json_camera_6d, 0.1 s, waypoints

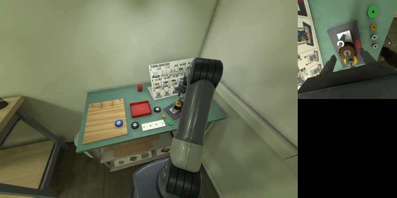R 263 -6 857, 0 70 72, 58 58 -57, 76. Base. Head -16 46. Camera 1543, 0 -69 -72
{"arm": {"position": [0.263, -0.006, 0.857], "rotation": [0.814, -0.414, 0.407, 0.580, 0.585, -0.567], "gripper": 0.076}, "base": [0.000, 0.000, 0.000], "head": [-0.279, 0.802]}

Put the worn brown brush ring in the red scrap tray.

{"arm": {"position": [0.263, 0.004, 0.868], "rotation": [0.819, -0.412, 0.400, 0.574, 0.583, -0.574], "gripper": 0.076}, "base": [0.000, 0.000, 0.000], "head": [-0.282, 0.801]}
